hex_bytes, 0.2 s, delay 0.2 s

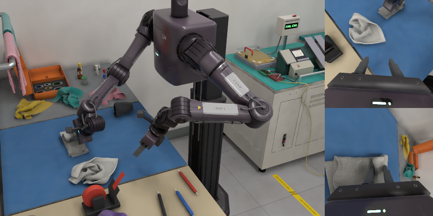R -410 922 1343, -62 61 49, -29 -77 58, 24. L -93 853 1148, -53 82 20, 35 0 94, 59. Base. Camera 1744, 0 50 86, 100 1 0

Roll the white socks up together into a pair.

8397E5772934805876ACB80080080080080080076F800800800
